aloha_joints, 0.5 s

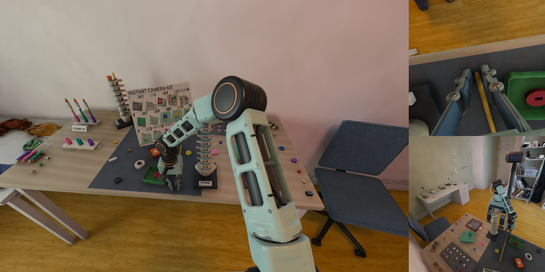R joints -7 50 34 100 -39 43 -120, 460 266 21, -1 0 -100, 0 100 0, 19. Torso joints 441. Base. Camera 6 133 702, 77 -2 -63, -2 -100 0
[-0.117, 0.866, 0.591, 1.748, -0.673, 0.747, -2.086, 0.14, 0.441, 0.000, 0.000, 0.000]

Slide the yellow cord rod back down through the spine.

[-0.117, 0.867, 0.592, 1.748, -0.673, 0.747, -2.086, 0.00, 0.441, 0.000, 0.000, 0.000]
